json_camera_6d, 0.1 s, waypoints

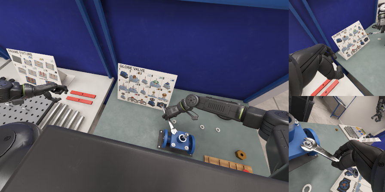R 152 142 680, -7 53 85, -98 13 -16, 12, tips 11 27 104, 17 51 106, 5 53 105, -8 36 47, -18 35 43. L -414 4 552, 39 54 75, -52 80 -31, 15, tips 14 -20 90, 14 -59 92, 6 -36 62, -8 -34 55, -18 -33 50. Base. Head 13 59. Camera 796, 0 -51 -86
{"right": {"position": [0.152, 0.142, 0.680], "rotation": [0.196, 0.841, -0.505, -0.978, 0.130, -0.163], "gripper": 0.012, "thumb": [0.011, 0.027, 0.104], "index": [0.017, 0.051, 0.106], "middle": [0.005, 0.053, 0.105], "ring": [-0.008, 0.036, 0.047], "little": [-0.018, 0.035, 0.043]}, "left": {"position": [-0.414, 0.004, 0.552], "rotation": [0.761, 0.269, -0.590, -0.521, 0.796, -0.309], "gripper": 0.015, "thumb": [0.014, -0.020, 0.090], "index": [0.014, -0.059, 0.092], "middle": [0.006, -0.036, 0.062], "ring": [-0.008, -0.034, 0.055], "little": [-0.018, -0.033, 0.050]}, "base": [0.000, 0.000, 0.000], "head": [0.218, 1.032]}

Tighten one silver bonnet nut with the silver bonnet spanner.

{"right": {"position": [0.157, 0.140, 0.682], "rotation": [0.176, 0.846, -0.504, -0.982, 0.115, -0.152], "gripper": 0.000, "thumb": [0.018, 0.051, 0.094], "index": [0.016, 0.031, 0.097], "middle": [0.004, 0.037, 0.097], "ring": [-0.008, 0.035, 0.047], "little": [-0.018, 0.034, 0.043]}, "left": {"position": [-0.413, 0.003, 0.551], "rotation": [0.762, 0.270, -0.589, -0.521, 0.796, -0.309], "gripper": 0.015, "thumb": [0.014, -0.019, 0.091], "index": [0.014, -0.060, 0.092], "middle": [0.006, -0.037, 0.062], "ring": [-0.008, -0.034, 0.055], "little": [-0.018, -0.033, 0.049]}, "base": [0.000, 0.001, 0.000], "head": [0.207, 1.030]}
